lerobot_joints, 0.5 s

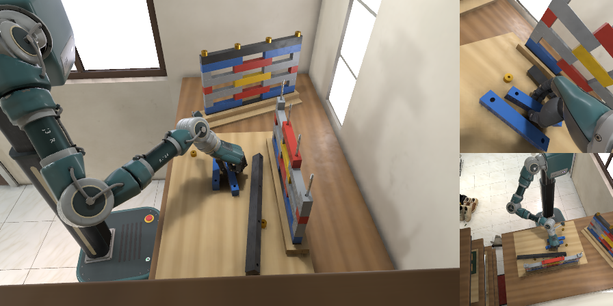R joints 22 42 -47 106 17 -64 51, 514 -156 40, 0 0 -100, 100 0 0, 19, tips 15 29 124, 24 62 125, 6 63 125, -10 40 66, -21 39 59. Torso joints 769. Base. Camera 417 -797 743, 11 71 -70, 99 -17 -2
{"j1.pos": 21.9, "j2.pos": 42.3, "j3.pos": -46.7, "j4.pos": 105.7, "j5.pos": 16.6, "j6.pos": -64.4, "j7.pos": 50.7, "grip.pos": 20, "thumb_x.pos": 15.1, "thumb_y.pos": 28.8, "thumb_z.pos": 124.1, "index_x.pos": 23.9, "index_y.pos": 62.4, "index_z.pos": 125.4, "middle_x.pos": 6.2, "middle_y.pos": 63.1, "middle_z.pos": 125.1, "ring_x.pos": -9.8, "ring_y.pos": 40.0, "ring_z.pos": 65.7, "little_x.pos": -21.3, "little_y.pos": 39.3, "little_z.pos": 59.1, "t1.pos": 768.8, "forward.pos": 0.0, "left.pos": 0.0, "turn_left.pos": 0.0}

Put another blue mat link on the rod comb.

{"j1.pos": 29.7, "j2.pos": 41.6, "j3.pos": -43.5, "j4.pos": 111.5, "j5.pos": 23.1, "j6.pos": -76.9, "j7.pos": 48.9, "grip.pos": 2, "thumb_x.pos": 16.2, "thumb_y.pos": 45.3, "thumb_z.pos": 119.1, "index_x.pos": 22.4, "index_y.pos": 53.2, "index_z.pos": 122.3, "middle_x.pos": 5.4, "middle_y.pos": 54.6, "middle_z.pos": 122.0, "ring_x.pos": -9.7, "ring_y.pos": 39.9, "ring_z.pos": 60.4, "little_x.pos": -20.6, "little_y.pos": 40.3, "little_z.pos": 54.2, "t1.pos": 768.8, "forward.pos": 0.1, "left.pos": 0.1, "turn_left.pos": 0.0}
